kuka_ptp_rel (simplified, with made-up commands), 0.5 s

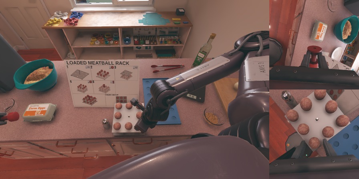R joints 92 56 -122 139 -53 -33 -52, 320 -145 110, 25 16 -96, 55 -84 0, 52. L joints 113 84 -101 125 -77 -8 32, 468 336 293, 45 -3 -89, 88 -14 45, 21. Torso joints 903. Base. Head -23 53. Camera 123 -29 692, 55 -24 -80, -40 -92 0

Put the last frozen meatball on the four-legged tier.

R: PTP_REL {A1 9.75, A2 -3.21, A3 8.18, A4 -4.79, A5 -2.94, A6 23.10, A7 -9.34}
L: PTP_REL {A1 -2.00, A2 -2.79, A3 -6.20, A4 2.00, A5 15.47, A6 8.01, A7 14.23}
L: GRIP(9.3)
